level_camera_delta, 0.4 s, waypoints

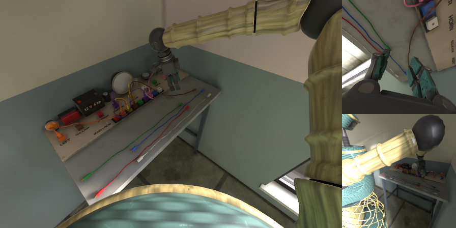R 20 434 619, 28 95 11, 1 -11 99, 54. Base. Camera 561, 0 73 68, 100 0 0

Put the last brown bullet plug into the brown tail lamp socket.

R569516559501471455500
